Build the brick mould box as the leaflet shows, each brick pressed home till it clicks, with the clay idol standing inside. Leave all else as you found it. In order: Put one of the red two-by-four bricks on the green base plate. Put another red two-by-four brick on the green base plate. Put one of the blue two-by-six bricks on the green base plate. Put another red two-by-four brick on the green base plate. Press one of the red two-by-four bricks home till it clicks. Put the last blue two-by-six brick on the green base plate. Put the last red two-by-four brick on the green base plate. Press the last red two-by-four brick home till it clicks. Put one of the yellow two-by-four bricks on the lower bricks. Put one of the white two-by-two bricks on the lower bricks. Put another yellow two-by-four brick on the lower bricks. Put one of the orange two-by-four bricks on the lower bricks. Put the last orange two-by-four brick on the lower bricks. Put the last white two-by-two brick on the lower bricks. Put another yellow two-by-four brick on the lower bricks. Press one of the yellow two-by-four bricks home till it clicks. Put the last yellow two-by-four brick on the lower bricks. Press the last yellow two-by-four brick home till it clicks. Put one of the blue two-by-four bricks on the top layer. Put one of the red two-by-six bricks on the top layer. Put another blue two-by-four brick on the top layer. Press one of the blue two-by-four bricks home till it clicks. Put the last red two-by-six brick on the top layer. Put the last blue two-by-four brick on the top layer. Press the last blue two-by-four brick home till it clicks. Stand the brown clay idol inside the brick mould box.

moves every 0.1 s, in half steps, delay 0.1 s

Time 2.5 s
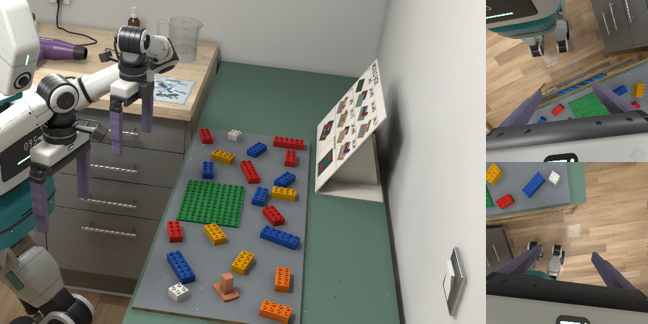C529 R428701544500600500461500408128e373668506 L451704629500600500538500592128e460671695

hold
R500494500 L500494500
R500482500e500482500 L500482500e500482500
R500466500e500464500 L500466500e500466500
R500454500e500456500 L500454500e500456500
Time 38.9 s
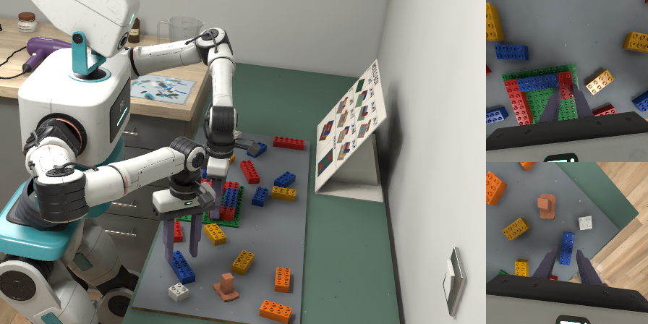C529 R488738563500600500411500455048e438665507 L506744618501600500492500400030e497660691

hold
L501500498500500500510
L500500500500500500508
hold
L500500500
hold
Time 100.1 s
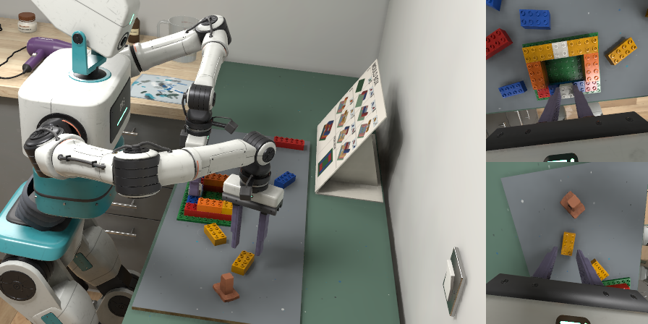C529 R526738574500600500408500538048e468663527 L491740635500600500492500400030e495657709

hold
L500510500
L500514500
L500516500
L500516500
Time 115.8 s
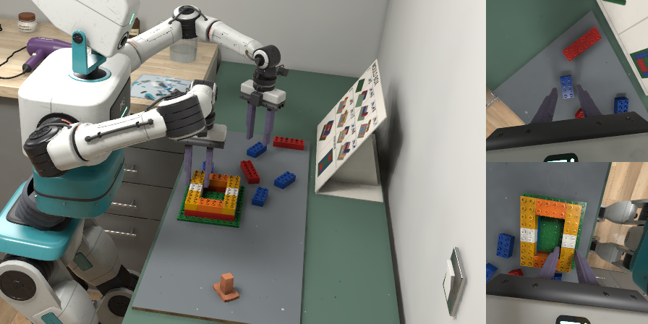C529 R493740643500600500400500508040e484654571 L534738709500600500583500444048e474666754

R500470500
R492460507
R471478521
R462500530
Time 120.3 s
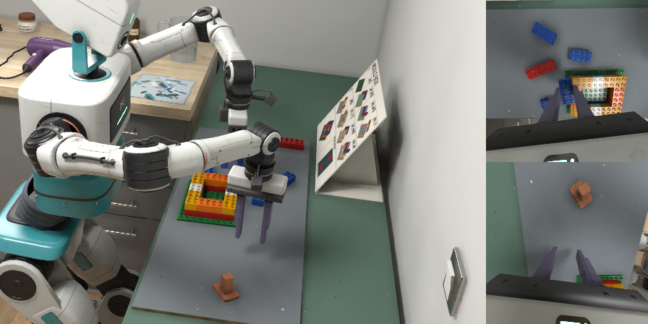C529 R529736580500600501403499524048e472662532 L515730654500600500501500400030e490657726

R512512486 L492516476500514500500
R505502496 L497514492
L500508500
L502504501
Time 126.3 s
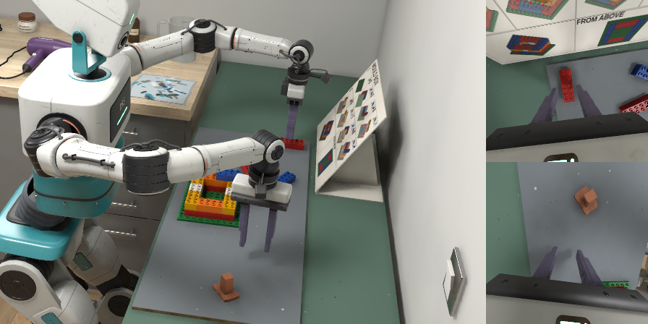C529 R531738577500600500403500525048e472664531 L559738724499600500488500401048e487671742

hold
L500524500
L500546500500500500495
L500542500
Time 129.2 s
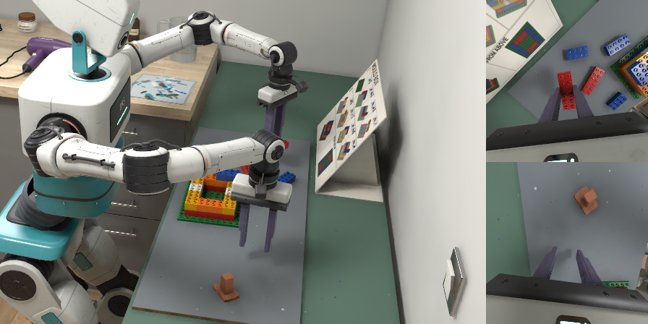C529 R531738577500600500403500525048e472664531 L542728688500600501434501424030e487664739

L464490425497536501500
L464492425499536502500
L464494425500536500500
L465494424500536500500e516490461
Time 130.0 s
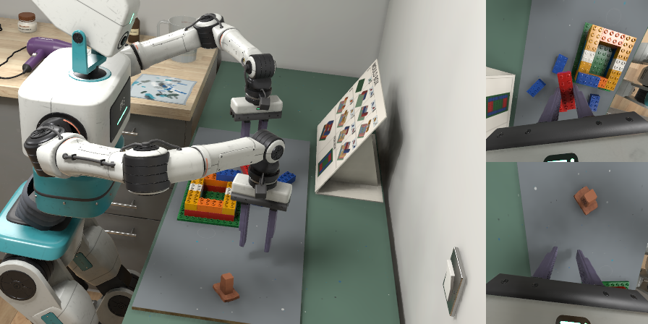C529 R531738577500600500403500525048e472663531 L526725655500600500404500471030e493660723

L464502425498536499500
L464504425497536501500
L469510434499532502500
L476516447500526500500
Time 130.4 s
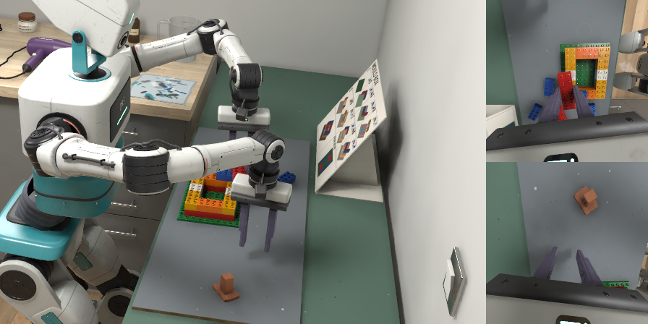C529 R531738577500600500403500525048e472663531 L517726637500600500400500501030e497661709

L486516470498514499500
L496512491
L502508501
L502504501
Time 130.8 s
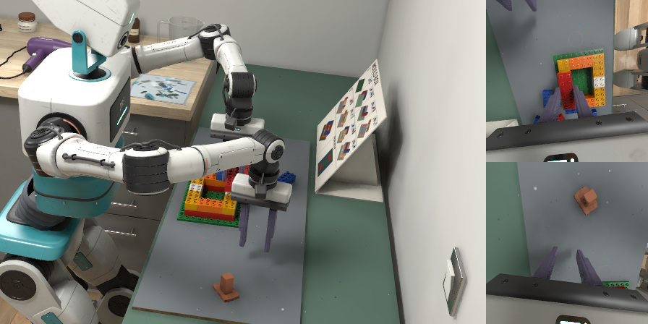C529 R531738577500600500403500525048e472663531 L516728633500600500400500508030e498662706

hold
hold
L499510502
L496522503
L497524501
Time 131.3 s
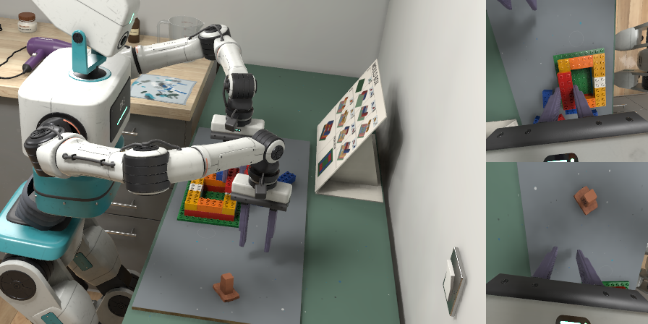C529 R531738577500600500403500525048e472663531 L516729633500600500400500508030e498663706

L499520502
L501516503
L501512503
L502506501
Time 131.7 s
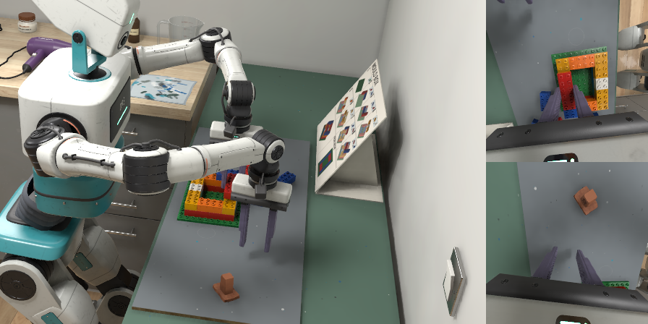C529 R531738577500600500403500525048e472663531 L515734633500600500400500508030e498665707

L504504502
L504504500
L506506501
L502506501
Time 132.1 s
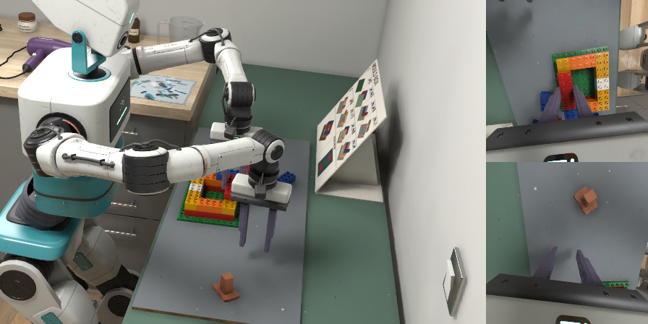C529 R531738577500600500403500525048e472663531 L516735633500600500400500508030e498665707

L502508501
hold
hold
L500518500e500502500
L500528500e501504498
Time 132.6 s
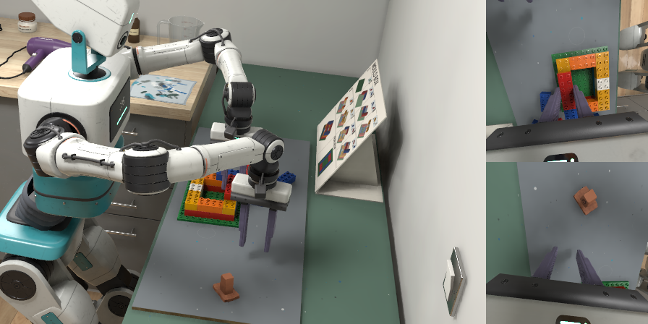C529 R531738577500600500403500525048e472663531 L516735633500600500400500508030e498665707

L500536500
L500542500
L499540502
hold
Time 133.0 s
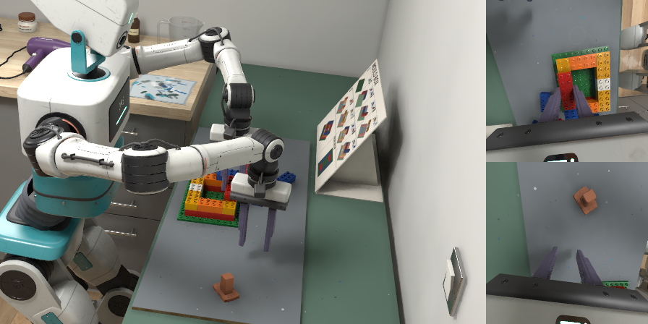C529 R530738578501600500403501525048e472664531 L516736633501600500400501508030e498665707

hold
L499520502
L499504502501500503511
L500500500
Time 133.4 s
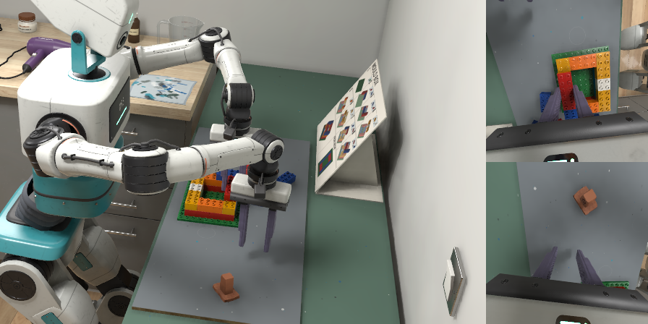C529 R531739577500600500403500525048e472664531 L516736633501600499400501508030e498665707

hold
hold
hold
hold
L498476504502500501507
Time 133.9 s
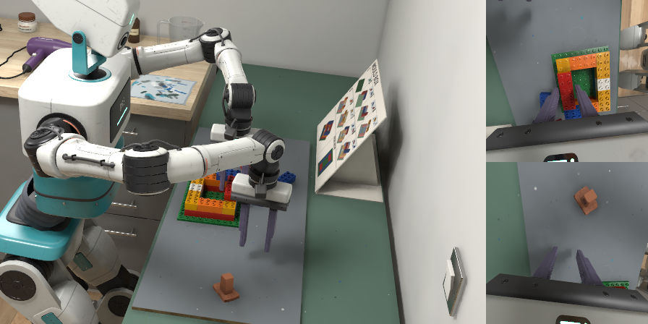C529 R531738577500600500403500525048e472664531 L516736633500600500400500508041e498665707

L495454511500498500500
L483452536500496500500
L471464569500494500500
L462484586500492500500
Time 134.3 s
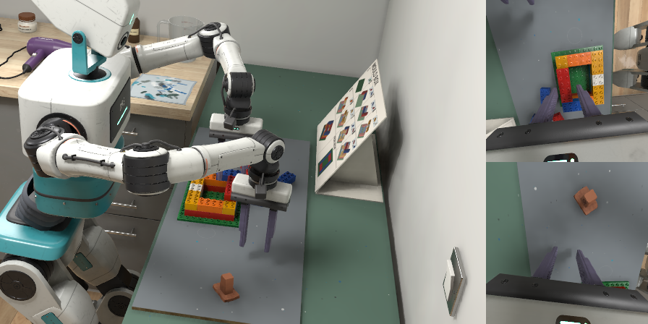C529 R531738577500600500403500525048e472664531 L514728637500600500400500506048e497661710

L460500592500492500500
L460512592502492501500
L460522590501492503500e460510585
L464536583501492503500
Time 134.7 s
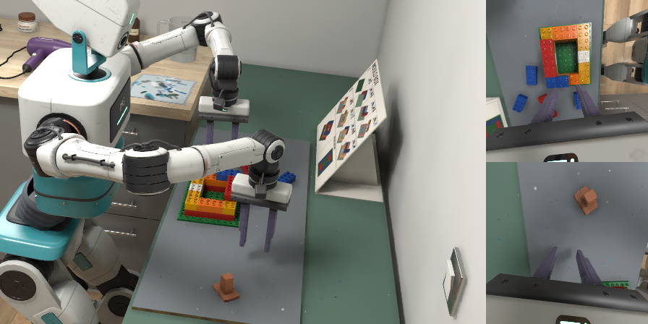C529 R531738577500600500403500525048e472664531 L506727657501600500400501500048e490661731

L468544571502494501500
L478544547502496501500
L490538524
L495522509
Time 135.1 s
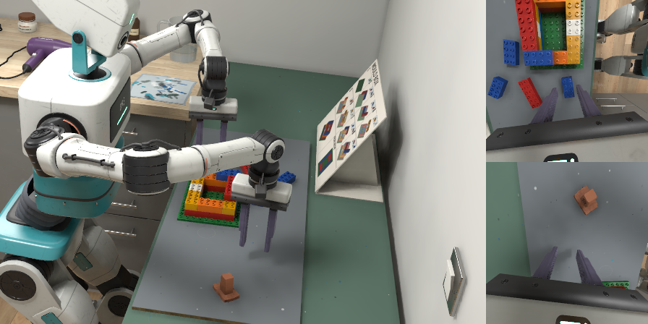C529 R531738577500600500403500525048e472664531 L499735672501600500400501496048e482666745

hold
hold
hold
L502526501
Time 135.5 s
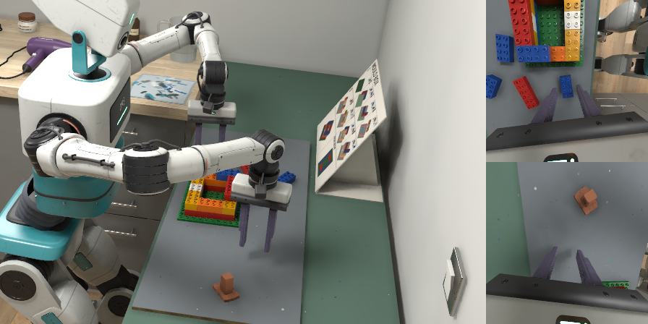C529 R531738577500600500403500525048e472664531 L498738673500600500400500495048e482667746

L502548501500500500495
L500542500
L501524498
L500510500
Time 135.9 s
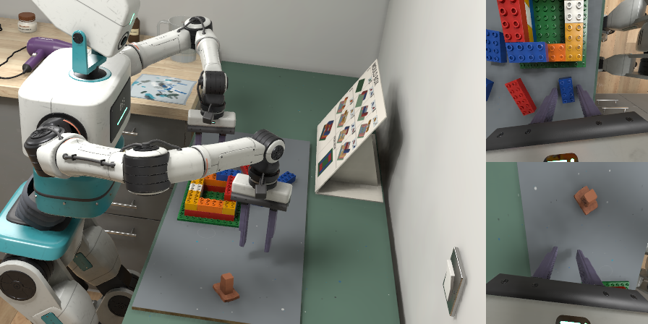C529 R531738577500600500403500525048e472664531 L499746673500600500400500495048e483671746

L500504500
hold
L500500500500500500460
L500498500500500500460
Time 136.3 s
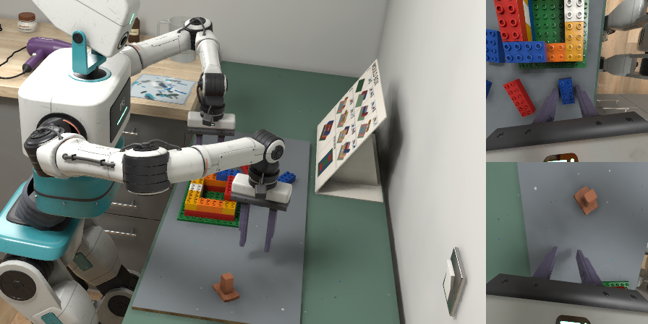C529 R531738577500600500403500525048e472664531 L499747673500600500400500495033e483672746

L500498500500500500490
L500500500500500500490
L500500500500500500490
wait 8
L499474497500496500500
L499450493500490500500
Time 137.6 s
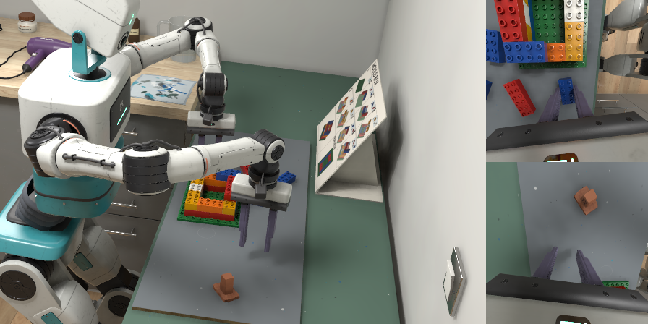C529 R531738577500600500403500525048e472664531 L499747673500600500400500495030e483671746

L499442488500478500500e498466490
L499446484500468500500e501464485
L498458481502464501500e505470482
L497468480499462502500
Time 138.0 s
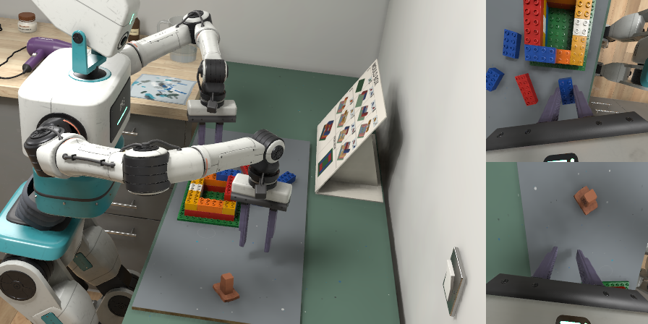C529 R531738577500600500403500525048e472664531 L499735671501600500402501480030e483665744

L497476480500462500500
L499480479500464500500
L499482479500464500500
L498484481500462500500
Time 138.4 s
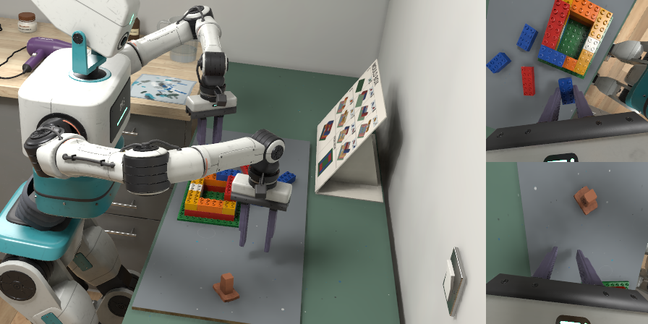C529 R531738577500600500403500525048e472664531 L498729666500600500412500453030e484661740

L498488481500462500500
L499490479500464500500
L498492479500464500500
L498492481498462499500e501482485
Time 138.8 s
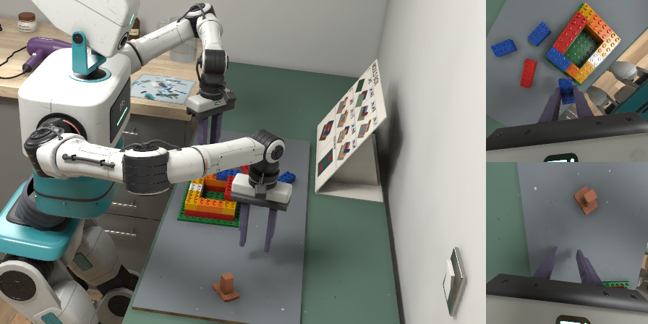C529 R531738577500600500403500525048e472664531 L498726662500600501429500429030e486657736

L498494481498462499500e499480484
L499496479500464500500
L498498479500464500500
L499498479500462500500
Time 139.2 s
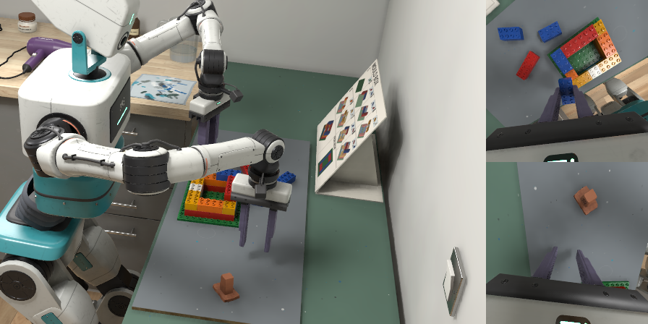C529 R531738577500600500403500525048e472664531 L497725657500600500452500412030e486653731

L498500481500462500500
L498504481498464499500
L498510483498468499500
L498516486500474500500
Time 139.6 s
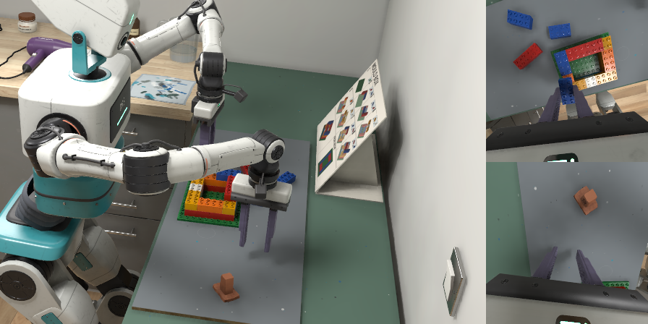C529 R531738577500600500403500525048e472664531 L497725653500600500480500402030e487651727

L499516493500486500500
L499512497
L500508500
L500504500500500500500
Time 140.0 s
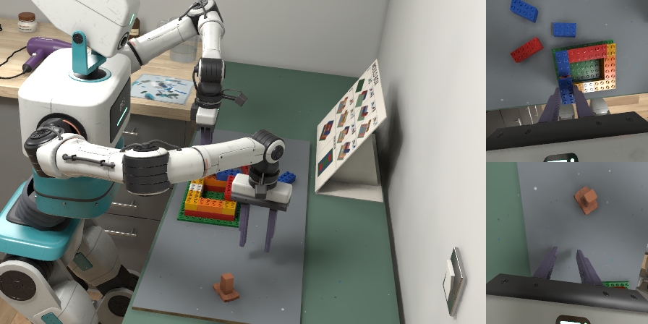C529 R531738577500600500403500525048e472664531 L497728651500600500492500400030e488651725

L500502500
hold
hold
L500512500
L499522497502498501500
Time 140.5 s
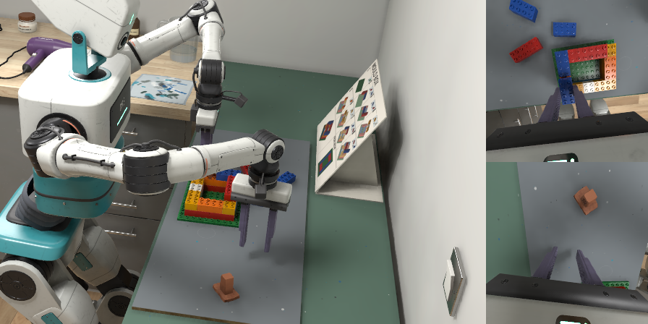C529 R531738577500600500403500525048e472664531 L497729651500600500492500400030e488652725

L501524498
L503520499
L502516501
L500510500
